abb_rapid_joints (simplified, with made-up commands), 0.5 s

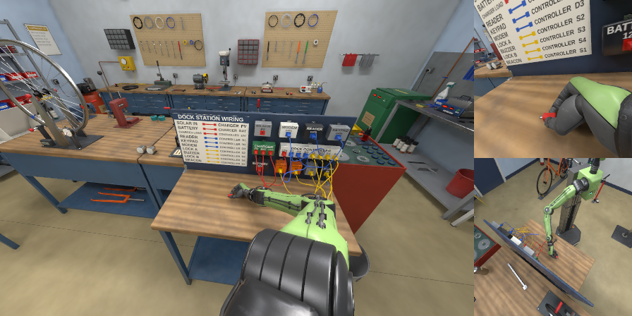R joints -21 56 67 5 123, 425 -585 12, 67 34 -67, 49 -87 5, 1, tips 17 35 123, 16 57 124, 7 45 63, -10 43 56. Torso joints 810. Base. Head -60 36. Camera 94 -76 702, 41 -70 -58, -86 -50 0
MoveAbsJ [-21.1,56.2,67.4,4.6,123.3], v10, fine, tool0;
g_MoveTo 1.3;
Set_thumb [17.3,34.6,123.2];
Set_index [16.3,57.3,123.9];
Set_middle [7.0,44.7,62.8];
Set_ring [-10.0,42.9,55.7];
Set_torso [810.4];
Set_base [0.0,0.0,0.0];
Set_head [-59.8,35.5];

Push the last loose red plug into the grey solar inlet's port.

MoveAbsJ [-20.9,55.9,67.3,4.6,123.0], v80, fine, tool0;
g_MoveTo 0.0;
Set_thumb [17.4,52.3,117.3];
Set_index [19.0,40.9,118.2];
Set_middle [6.0,45.6,61.4];
Set_ring [-10.0,43.4,55.2];
Set_torso [840.5];
